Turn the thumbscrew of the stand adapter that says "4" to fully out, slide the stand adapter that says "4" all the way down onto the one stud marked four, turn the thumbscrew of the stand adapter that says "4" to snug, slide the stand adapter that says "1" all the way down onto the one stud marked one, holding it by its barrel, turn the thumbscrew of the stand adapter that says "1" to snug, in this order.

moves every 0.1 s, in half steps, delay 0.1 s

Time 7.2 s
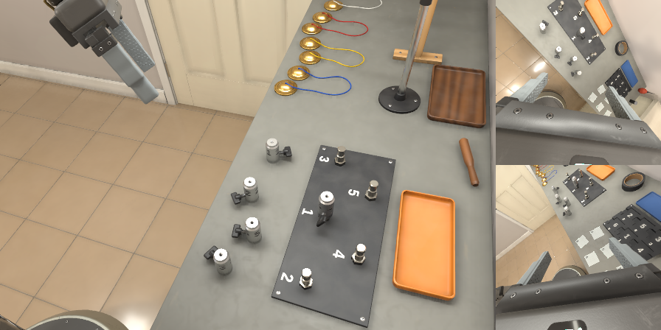C550 R437601244538564567576519438110e360565162 L459578354542589484526471408110e402487413

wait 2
L503500506499498499500
L510498512496492499500
L518498522491488497500
L522500529489484498500
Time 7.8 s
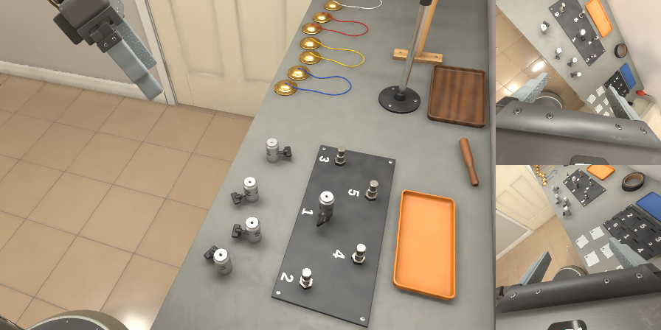C550 R437601244538564567576519438110e360565162 L460578356543589484529469409110e402488414

L525504537486480498500
L531508543483478498500e489556550
L532516544480476498500e490568554
L534524546479474499500e494578553
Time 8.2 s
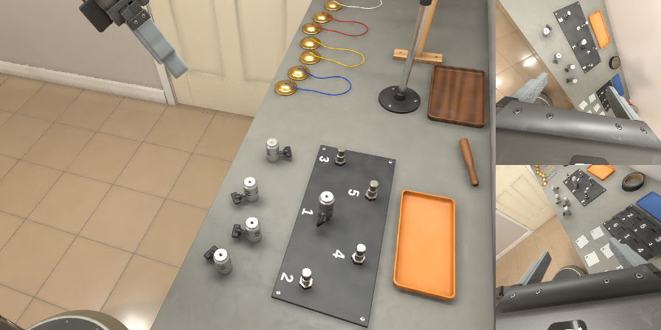C550 R437601244538564567576519438110e360565162 L466579364548586480541459419110e399497423

L535534544480472501500e501584548
L535544539480474503500e510592542
L535554527479476505500e518600536
L534562513479480508500e528602526
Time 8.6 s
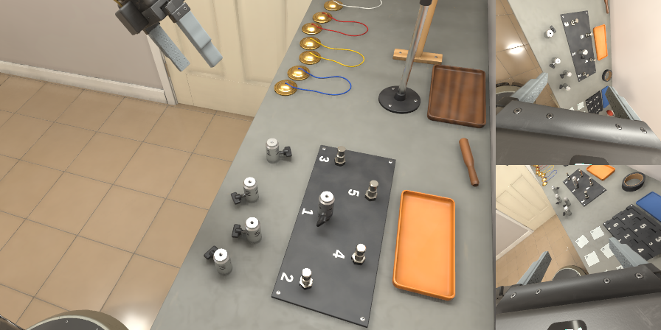C550 R437601244538564567576519438110e360565162 L473587372550583476555448435110e399515434

L534570499483482509500e539598514
L535572486485486510500e548598501
L535570472489490512500e556588490
L534564458492494512500e566580480
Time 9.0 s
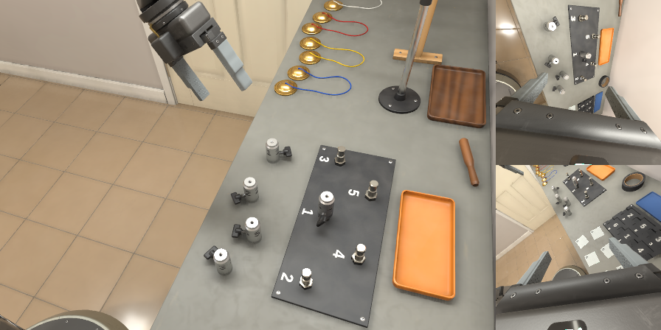C550 R437601244538564567576519438110e360565162 L481602372548583471566445449110e406536438

L533558451496498510500e568566471
L534546444500502506500
L531542444503502506500
Re501500499 L530532445506504505500e564528453
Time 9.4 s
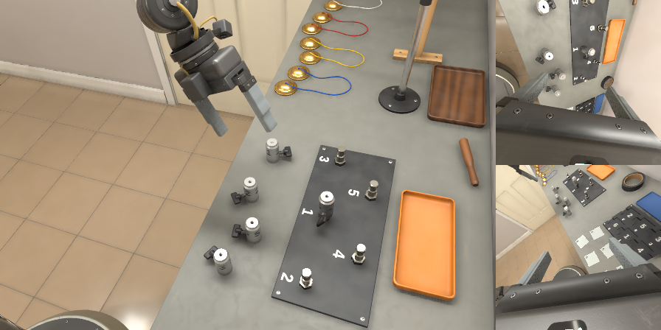C550 R437601244538564566576519438110e360565162 L488613361542585469570448451110e420550432

L531522450509506503500e561514453
L533510454510506498500e558502450
L526508461511504500500e551496455
L522502471510504498500e540492461
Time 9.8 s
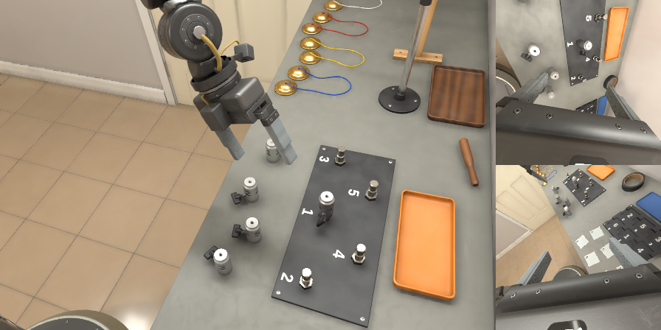C550 R437601244538564567576519438110e360565162 L495618351539588473569452446110e433554422

L520496475508504497500e533488468
L516496483508502497500e526490475
L511496488
L505498494503502500500
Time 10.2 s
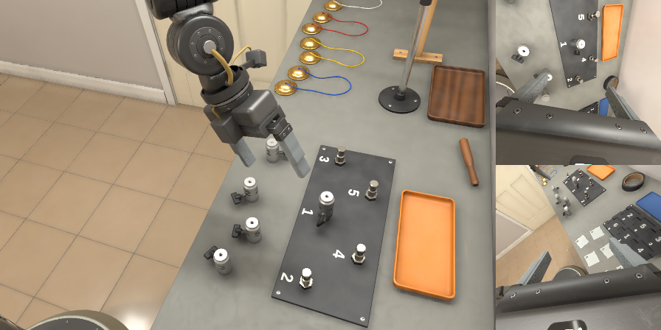C550 R437601244538564567576519438110e360565162 L499617346540589478567455441110e440552414

hold
hold
hold
L514512491504494501460
L529524481510490507460
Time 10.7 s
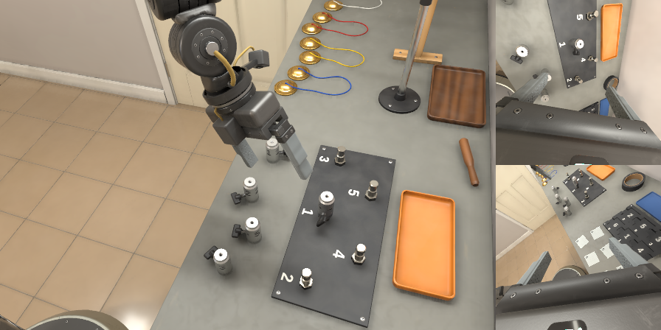C550 R437601244538564567576519438110e360565162 L499617346540589478567455440110e441552413

L539534476516486509460
L540540478519482512460
Re500502500 L536544479522478515460e555490401
Re500502500 L532544483523478516463e552478392
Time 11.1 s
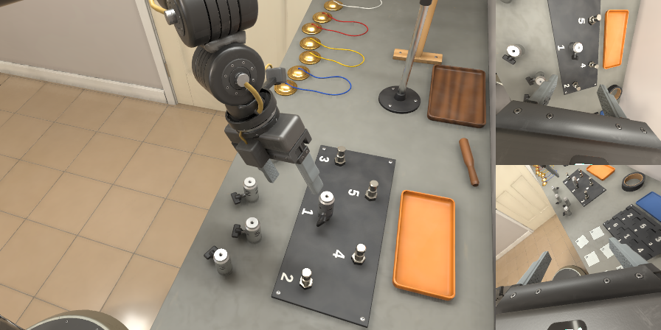C550 R437601244538564567576519438110e360565162 L507624342535593491575466443069e451553400

L529544489524476515500e543476387
L527548492524476515500e538486381
L522552494523478513500e529498385
L520554497522480512500e521514385
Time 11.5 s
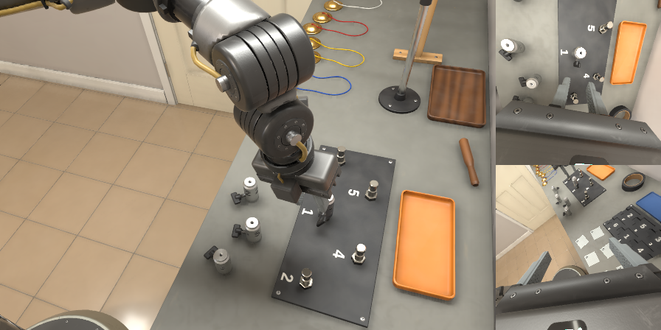C550 R437601244538564567576519438110e360565162 L513634340524596511587484453032e461549376

L514554502520482511500e513532396
L509552505516486509500e507538411
L506544505509492505500e503538445
L504528504504496501500
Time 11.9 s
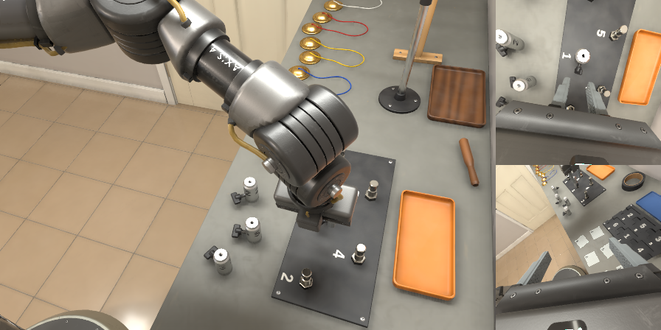C550 R437601244538564567576519438110e360565162 L516645340513595527593498463032e464555354

L499516504
hold
hold
hold
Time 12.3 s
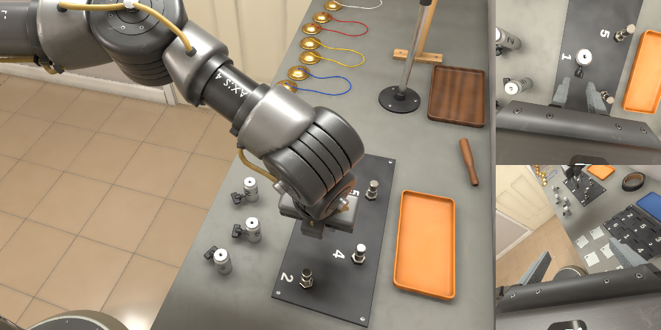C550 R437601244538564567576519438110e360565162 L517649340511595529594500465032e464558351

L503514503
L507528507
L510534507
L513530504
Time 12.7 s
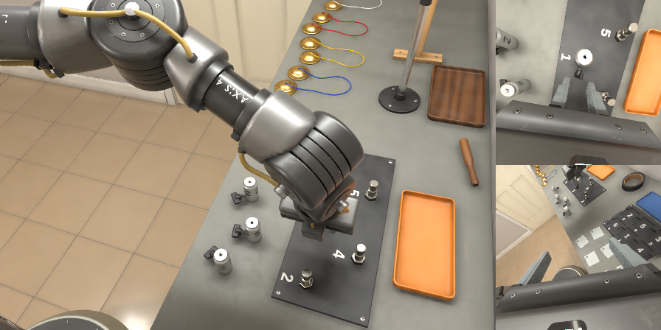C550 R437601244538564567576519438110e360565162 L517652341511595529594500465032e464560350

L510520501
L503512500500500500477
L492506503
L486506506500500497500
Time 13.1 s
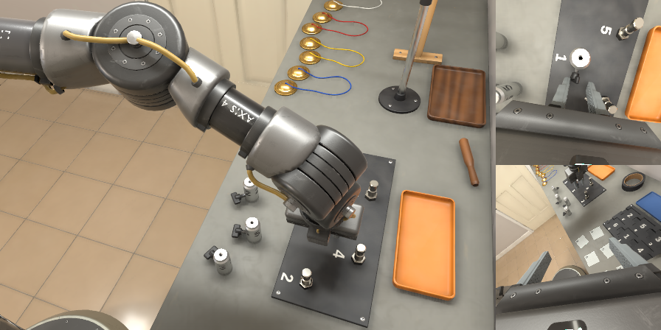C550 R437601244538564567576519438110e360565162 L519657341511595529594500465029e463564346

L493504504495500487500
L500502503491500478500
L501500501488500469500
L503498500486500468500
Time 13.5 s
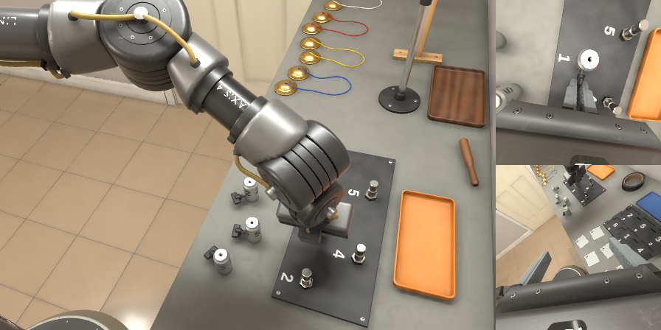C550 R437601244538564567576519438110e360565162 L517658342519594527593491465008e463563357

L501498499488500469500
L501498499488500469500
L501500499488500469500
L501500499488500472500
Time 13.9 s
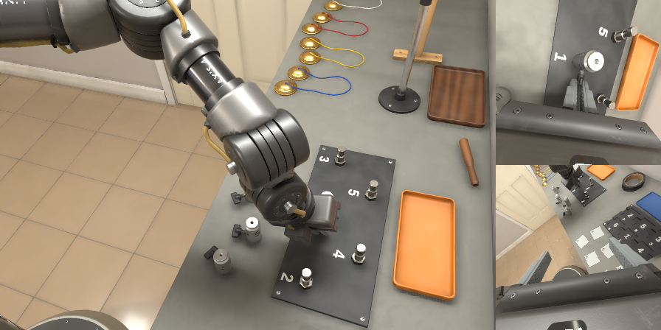C550 R437601244538564567576519438110e360565162 L518657342541589519588467467008e461562372

L500500500492500482500
hold
L500500500
hold
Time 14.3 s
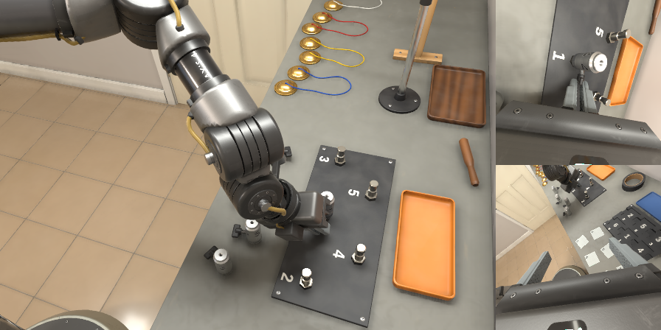C550 R437601244538564567576519438110e360565162 L518657342553584514583453469008e459563378

hold
L496498502500514500500e496490516
L492498503501526499500
L489500506501532499500
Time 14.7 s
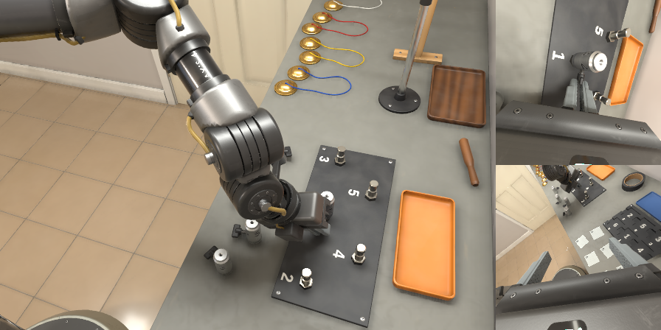C550 R437601244538564567576519438110e360565162 L518657342553584513582453466008e459562379

L487500507501534499500
L487500507504534498500
L486500509504534498500
L486502509501534499500
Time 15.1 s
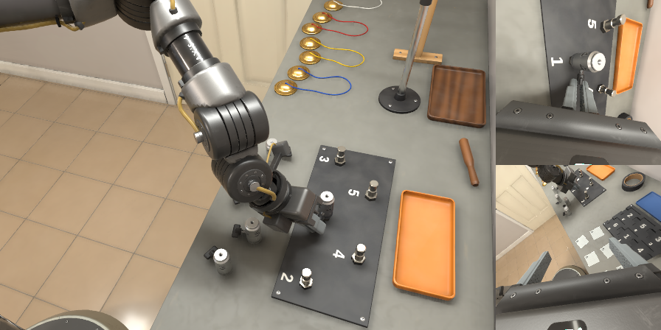C550 R437601244538564567576519438110e360565162 L516657343556583501571453447008e456561388

L486502512501534499500
L489500512503536497500
L492502512503536497500
L490502513503536497500
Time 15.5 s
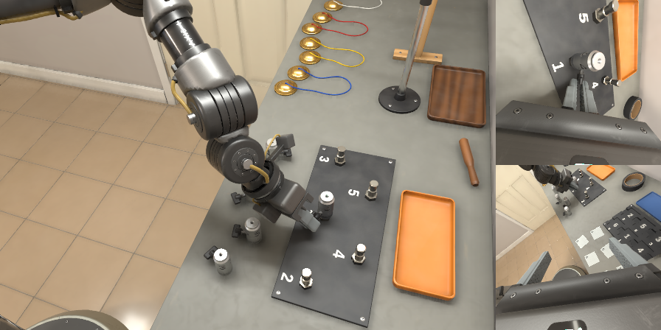C550 R437601244538564567576519438110e360565162 L514657344556582488554453430008e452560397

L489502514501536499500
L491502516501536499500
L493502516503536497500
L493502516503534497500
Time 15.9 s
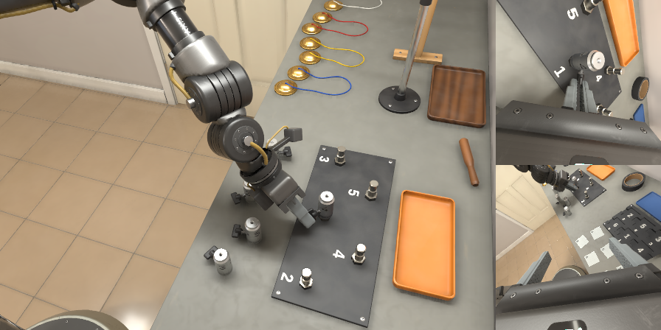C550 R437601244538564567576519438110e360565162 L512657346552581474533453418008e448560404

L496502516500534497500
L496502516500534497500
L498502517501532496500
L500502514501530496500
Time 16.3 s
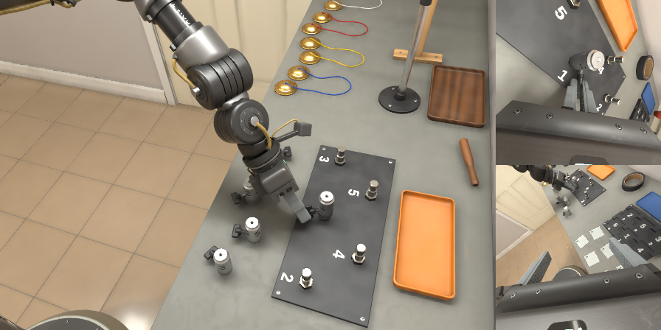C550 R437601244538564567576519438110e360565162 L511657349546580462510453412008e445560409

L500502514499528499500e489512512
L502500510484516499500
L499498507472506501500
L490490510479500502500
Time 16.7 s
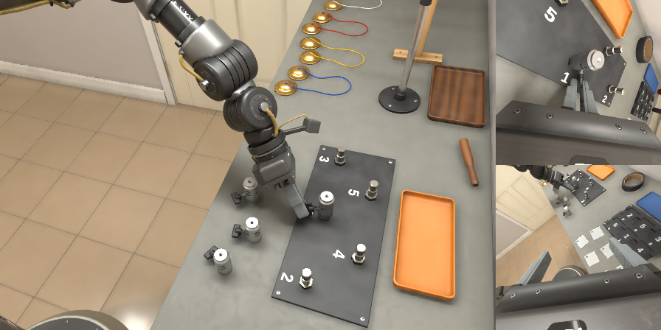C550 R437601244538564567576519438110e360565162 L510657351539578451493449414008e442562411

L483484512493498502525
L487474507513498498500
L497468500531500496500
L507468484539500496500
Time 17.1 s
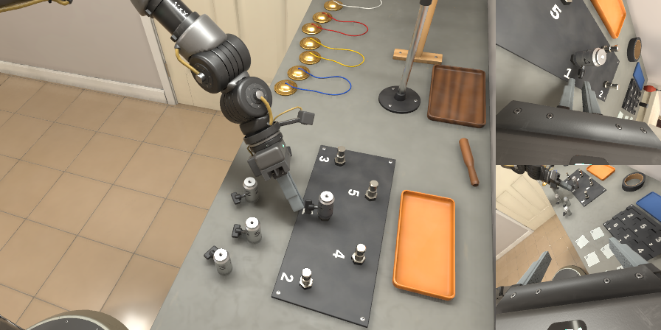C550 R437601244538564567576519438110e360565162 L508654353539575446493444417023e439561415

L513474471541500497500
L515486476541500497500
L514498485541500497500
L507510496539498496500e543484436
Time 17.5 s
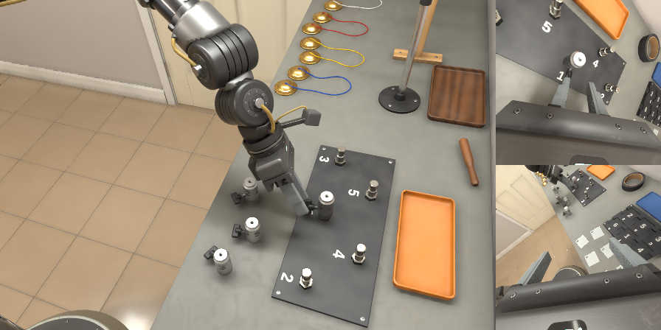C550 R437601244538564567576519438110e360565162 L510649349541586469492470405033e445556409

L504516498539496496500e543488431
L503520503538498497500
L502524504535498498500
L500530506531500499500
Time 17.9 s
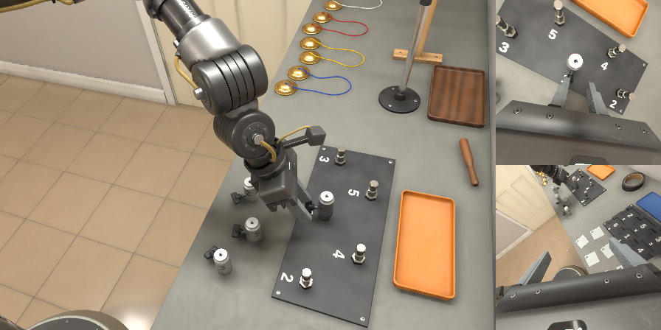C550 R437601244538564567576519438110e360565162 L511651349544590494493497400033e453554396

L499532507525500499500
L498524511
L495518514503500500476
L496508516494500500500
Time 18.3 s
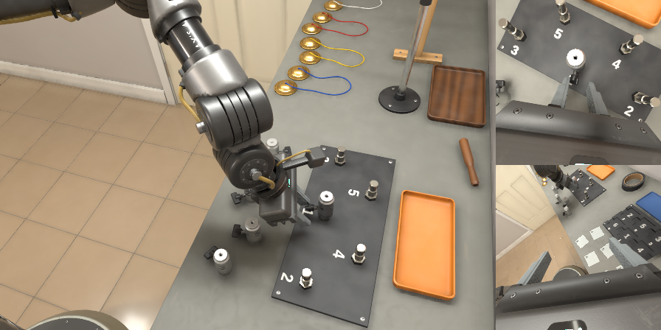C550 R437601244538564567576519438110e360565162 L511657350544589510493515401033e457556386

L498500511489500500500
L500498503476500502500
L500500497465500502500
L500500497459500503500
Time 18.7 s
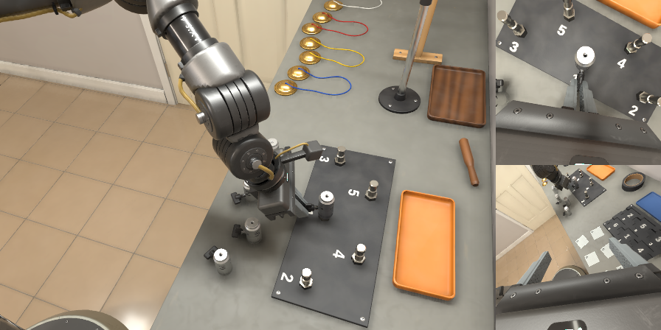C550 R437601244538564567576519438110e360565162 L510657352544590503493506400007e454557393

L500500497459500503500
L500498494459500503500
L500498494459500503500
L500498494459502503500
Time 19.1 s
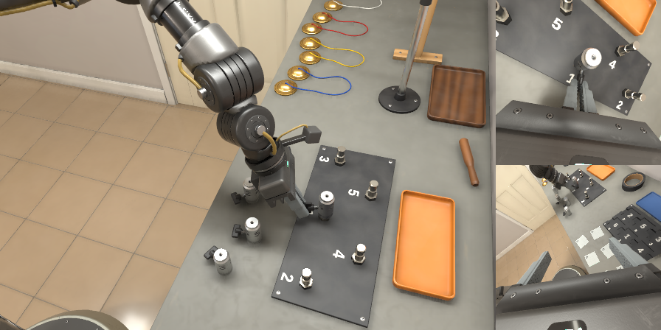C550 R437601244538564567576519438110e360565162 L510658352542588477494478403007e447559405

L500498497459502503500
L500496497459500503500
L497494500462500503500
L489488506475500501500
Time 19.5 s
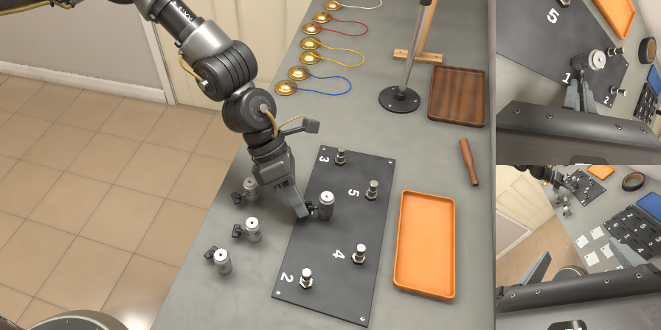C550 R437601244538564567576519438110e360565162 L510657351540578453494450413007e442563411

L482482510492500500525
L486474509513500498500
L497470503530500498500
L507470484538500497500e525468477
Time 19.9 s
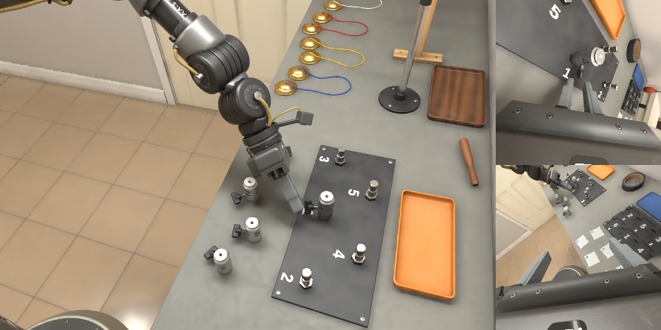C550 R437601244538564567576519438110e360565162 L508654353540575447495444417027e438562416

L513474471541500497500
L516486474541500497500
L512498487540500499500
L506502497525500499500
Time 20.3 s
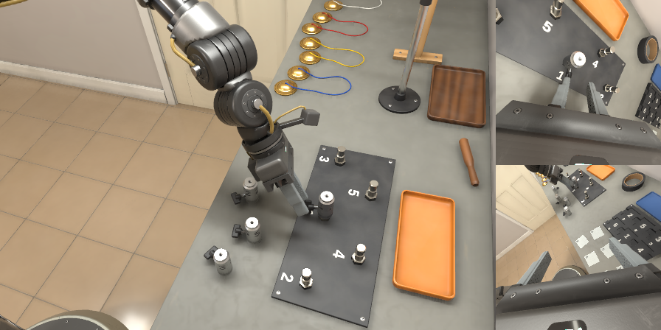C550 R437601244538564567576519438110e360565162 L510649349542585469494469405032e444556409

L503500500511500500500
hold
hold
hold
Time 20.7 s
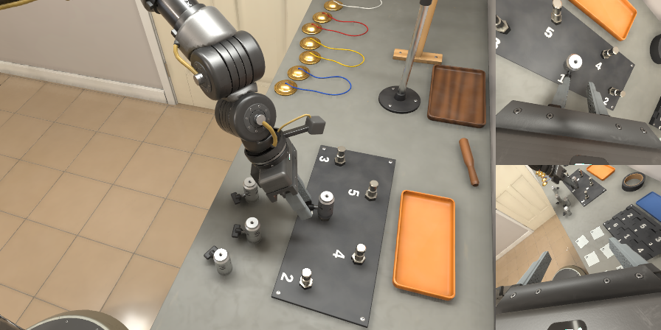C550 R437601244538564567576519438110e360565162 L511649348542588479494480402032e448555404

L499508501516504498500
L500516503531506496500
L500522503537504496500
L502524504534502496500
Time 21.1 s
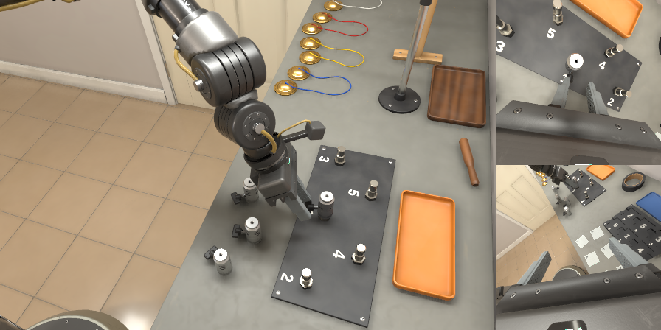C550 R437601244538564566576519438110e360565162 L511651349543590488491491401032e451555400

L500530506530500498500
L502530507524500498500
L499522510514500500500
L495514514504500501477
